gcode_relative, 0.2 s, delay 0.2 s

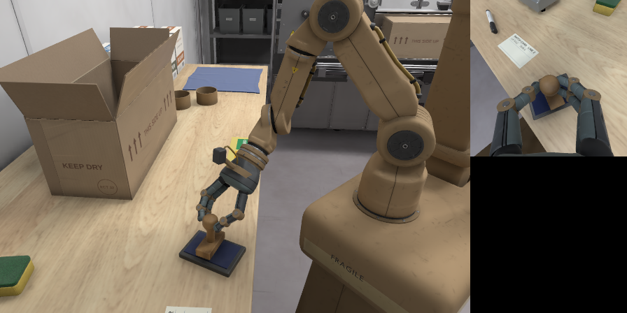R 341 -176 86, 77 9 -64, 9 -100 -4, 21, tips 0 -18 122, 10 18 123, -10 17 123. Camera 609 221 514, -54 -66 -52, -77 63 -1

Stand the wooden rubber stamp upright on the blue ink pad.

G91 G1 X0.2 Y-0.2 Z-1.0 A0.5 B0.1 C0.0 S6.1
